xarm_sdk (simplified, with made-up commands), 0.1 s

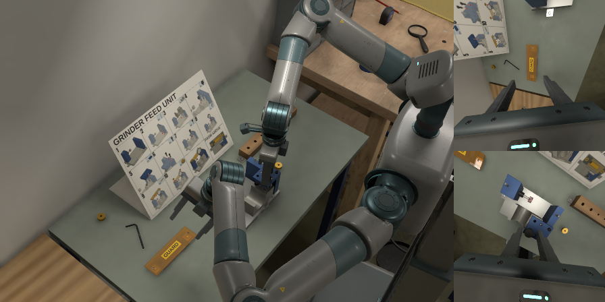R 425 106 140, 0 1 -100, 20 -98 0, 40. L 527 410 188, 37 14 -92, -93 1 -37, 77. Camera 72 1131 1487, 28 -59 -76, -88 -48 4
right.set_servo_cartesian([424.7, 106.4, 140.1, -179.7, -0.2, 11.6])
right.set_gripper_position(265)
left.set_servo_cartesian([527.4, 410.1, 188.3, -158.1, 7.6, -87.8])
left.set_gripper_position(508)

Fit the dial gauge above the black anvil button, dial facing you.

right.set_servo_cartesian([432.9, 72.2, 171.0, -179.6, -2.9, 9.6])
right.set_gripper_position(276)
left.set_servo_cartesian([527.2, 409.9, 188.4, -158.1, 7.6, -87.8])
